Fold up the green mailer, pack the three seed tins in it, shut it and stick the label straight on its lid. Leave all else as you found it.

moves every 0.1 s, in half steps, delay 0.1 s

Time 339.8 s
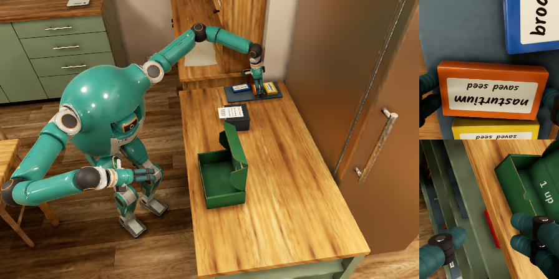C545 R436724424556564552581446479041t500470645i512528647m488528647e333712402 L558757599514599501491500600093t500558646i512448647m488448647e480686625

Lt500486500i500514500m500514500
Lt500486500
hold
Lm500512500
hold
L500498500
hold
L499482497
L494452494
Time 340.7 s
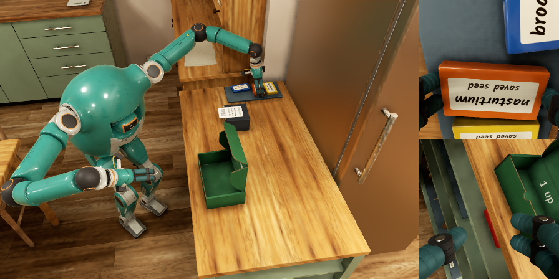C545 R436724424556564552581446479041t500470645i512528647m488528647e333712402 L558757598514599501491500600090t500557646i512450647m488450647e480686625

L484426479
L467410457
L451416434
L437436414
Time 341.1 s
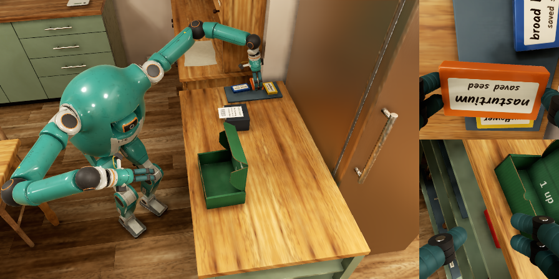C545 R436724424556564552581446479041t500470645i512528647m488528647e333712402 L553740592514599501491500600090t500557646i512450647m488450647e478682626

L427462403
L422484396
L420496392499498502500
L419500389
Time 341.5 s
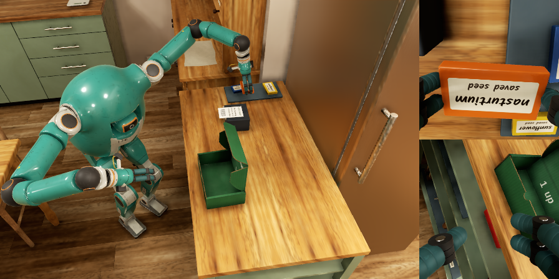C545 R436724424556564552581446479041t500470645i512528647m488528647e333712402 L537733570515599501491500600090t500557646i512450647m488450647e477681626

L420502392499498502500
L420504392499496502500e554540448
L420502392
L419500389
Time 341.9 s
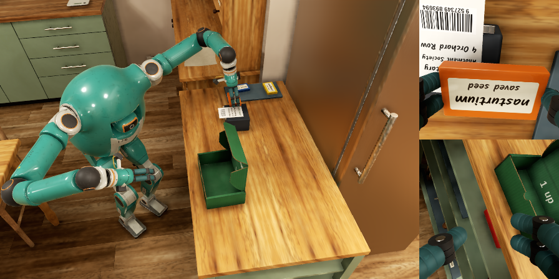C545 R436724424556564552581446479041t500470645i512528647m488528647e333712402 L519733547514599502489500599090t500557646i512450647m488450647e487689618

L421504390499498502500
Re500498500 L421502390499496502500e546514392
Re500496500 L421502390e530480390
L418500391499498502500e518466387
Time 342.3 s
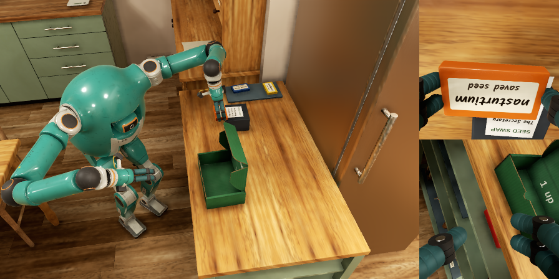C545 R436724424556564552582446479041t500470645i512528647m488528647e333712402 L502733523514599502487500599090t500557646i512450647m488450647e499696597

L418502391499498502500e511472383
L424502390e500472374
L443502385499496502500e490476376
L471502380
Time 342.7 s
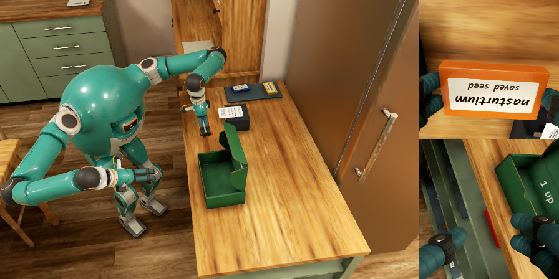C545 R436724424556564552581446479041t500470645i512528647m488528647e333711402 L485733498514599503486499599090t500557646i512450647m488450647e502689571

L494508373498498499500
L513508368498498499500
L522508369
L527508372
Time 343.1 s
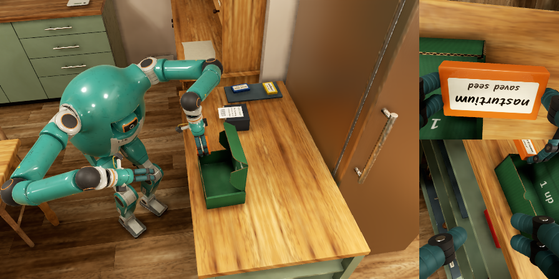C545 R436724424556564552581446479041t500470645i512528647m488528647e333711402 L484735471514599503483499599090t500557646i512450647m488450647e497689544

L534516388
L543526412
L544542442e468520453
L533558471e488524481
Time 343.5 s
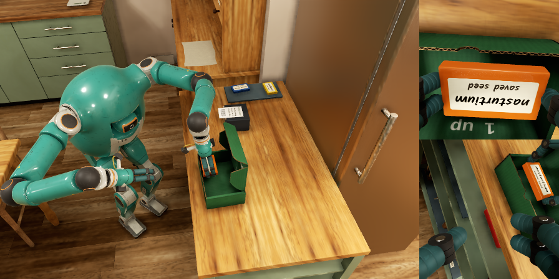C545 R436724424556564552581446479041t500470645i512528647m488528647e333711402 L491739449514599503483499599090t500557646i512450647m488450647e485692523

L522568490
L514572497
L507564500
L504548500
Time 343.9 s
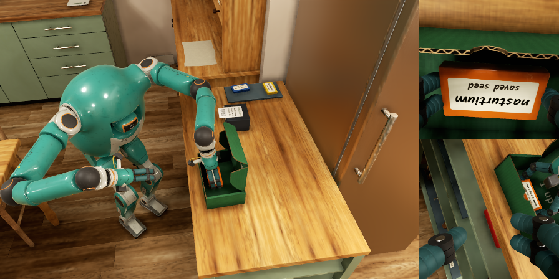C545 R436724424556564552581446479041t500470645i512528647m488528647e333711402 L495754446514599503484500599090t500557646i512450647m488450647e484698520

L503530499
L500514500
hold
hold
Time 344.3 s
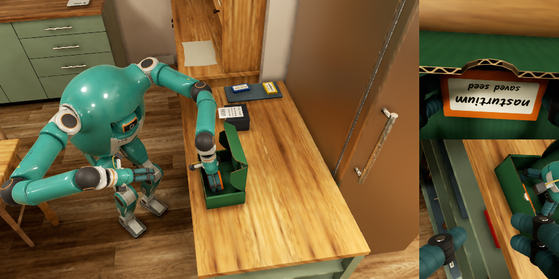C545 R436724424556564552581446479041t500470645i512528647m488528647e333711402 L495759446514599502484500599090t500557646i512450647m488450647e484702520

Lt500489501i500509500m500508500
Lt500496500i500503500m500503500
L502504501t500501500i500499500m500499500
Lt500502500i500498500m500498500
Lt500503500i500497500m500497500
Lt500504500i500495500m500496500
Lt500509500i500485500m500488500
Li500481500m500486500
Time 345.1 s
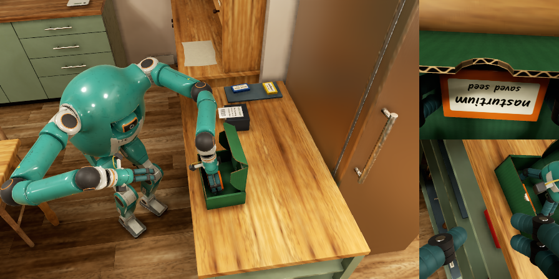C545 R436724424556564552581446479041t500470645i512528647m488528647e333711402 L495759446514599502484500599099t500562645i512447646m488446647e485702520

L500502500t500506500i500481499
Lt500502500i500487498
Li500498499
Lt500499500i500505501
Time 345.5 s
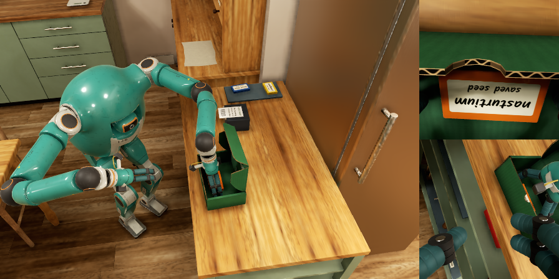C545 R436724424556564552581446479041t500470645i512528647m488528647e333711402 L495759446514599502484500599123t500569645i512426646m488433647e485703520

hold
Lt500499500i500504501
L500494500
L500472500i500502500
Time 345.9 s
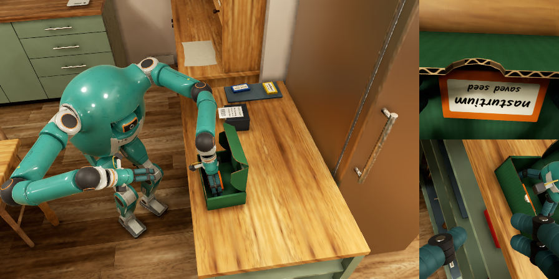C545 R436724424556564552581446479041t500470645i512528647m488528647e333711402 L495759446514599502484500599119t500568645i512431647m488433647e484702520

L500448500
L497436501
L490436508
L471436525e512460523
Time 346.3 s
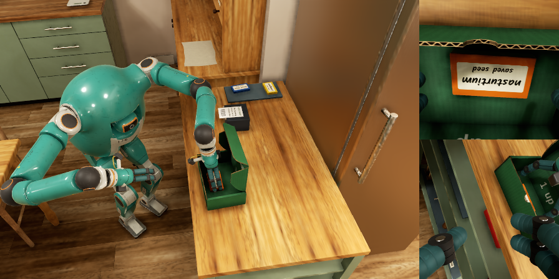C545 R436724424556564552581446479041t500470645i512528647m488528647e333711402 L495748446514599502484500599118t500568645i512433647m488433647e484698520

L456438543
L456454569
L466472589
L476486602
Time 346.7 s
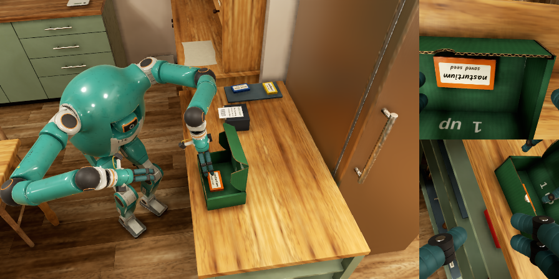C545 R436724424556564552581446479041t500470645i512528647m488528647e333711402 L487736458515599502484500599118t500568645i512433647m488433647e489691528

L481492610e544490594
L485494619
L493494626
L515494623
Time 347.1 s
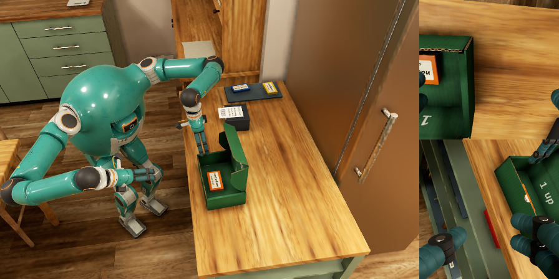C545 R436724424556564552581446479041t500470645i512528647m488528647e333711402 L483734482515599502484501599118t500568645i512433647m488433647e498689549

L542494618
L565496611
L577496606502498501500e494496624
L581496606e483494623
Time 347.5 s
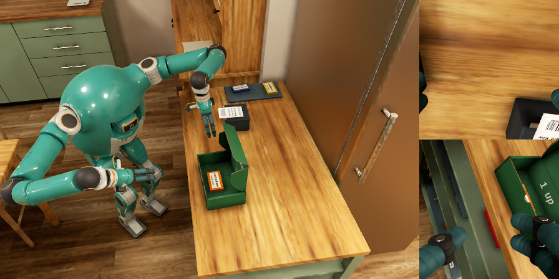C545 R436724424556564552581446479041t500470645i512528647m488528647e333711402 L493733507514599502484501599118t500568645i512433647m488433647e502689575

L581496606e475496613
L582496605e468496604
L583496603e463494594
L584494606e459492585
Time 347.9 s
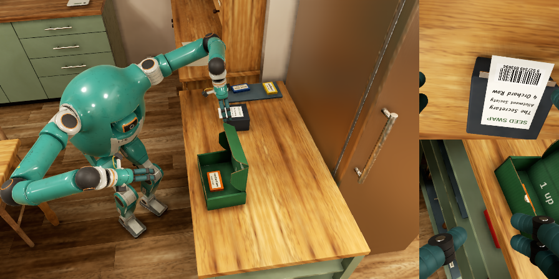C545 R436724424556564552581446479041t500470645i512528647m488528647e333711402 L511732530514599502483500599118t500568645i512433647m488433647e496688600

L582496605
L582496605
L580496604
L582494605
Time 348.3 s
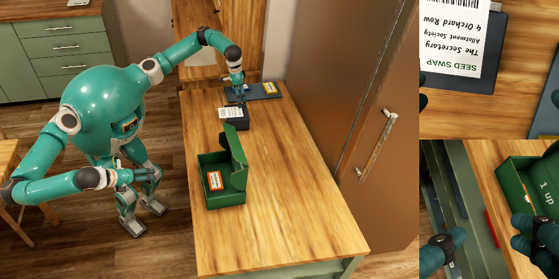C545 R436724424556564552581446479041t500470645i512528647m488528647e333711402 L529731553513599502483500599118t500568645i512433647m488433647e487686616

L582494605
L581496602
L582500605501498498500
L580512604
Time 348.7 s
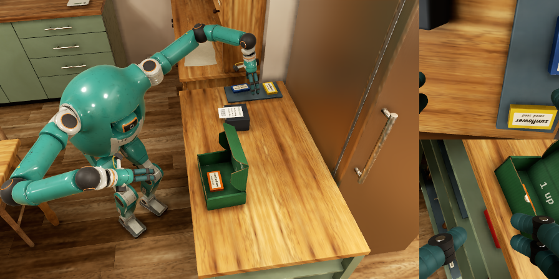C545 R436724424556564552581446479041t500470645i512528647m488528647e333711402 L547730576513599502483500598118t500568645i512433647m488433647e482685622

L577526597
L577542594
L570550586
L543536553
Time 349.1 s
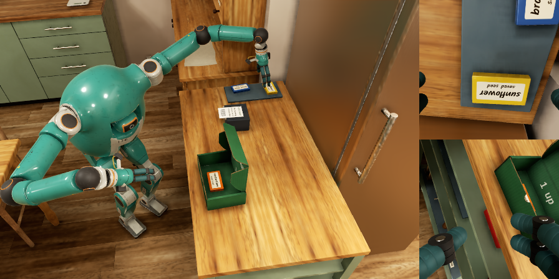C545 R436724424556564552581446479041t500470645i512528647m488528647e333711402 L564737597513599502482500598118t500568645i512433647m488433647e484687621

hold
L501502498
hold
L503504499
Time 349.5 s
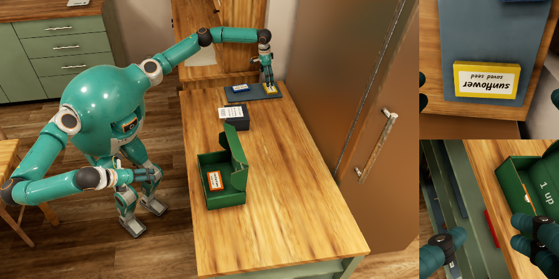C545 R436724424556564552581446479041t500470645i512528647m488528647e333711402 L567740602514599503482500598118t500568645i512433647m488433647e487689619

L521524501
L536546503
L533556503e525518470
L521554503
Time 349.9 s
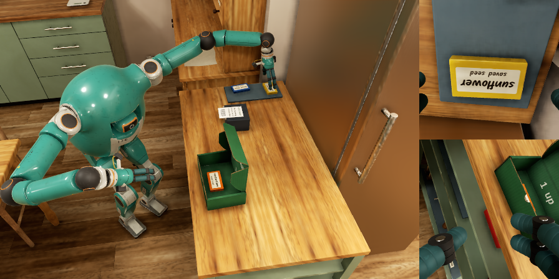C545 R436724424556564552581446479041t500470645i512528647m488528647e333711402 L572747602513599503482500598118t500568645i512433647m488433647e490692615

L511546502
L502542501
L500526500
hold
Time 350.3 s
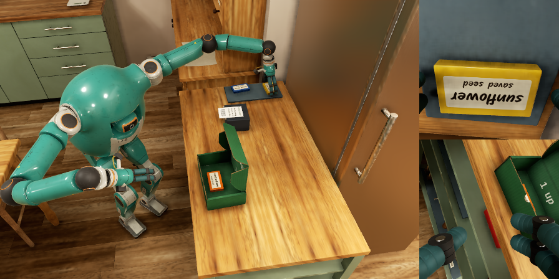C545 R436724424556564552581446479041t500470645i512528647m488528647e333711402 L574757603513599503482500598118t500568645i512433647m488433647e492695613

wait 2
L500500500t500496500i500504500m500504500
Lt500488500i500512500m500511500
Li500512500m500511500
Lt500491500i500512500m500511500
